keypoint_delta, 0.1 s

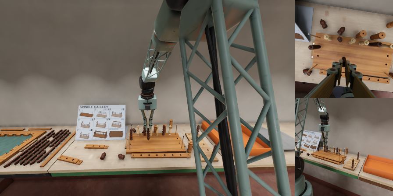R 6 458 622, 3 100 0, 100 -3 2, 8. Base. Head -21 20. Camera 1482, 0 34 94, 100 0 0

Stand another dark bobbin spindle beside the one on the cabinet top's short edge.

R448500495503500500486502500 B500500500
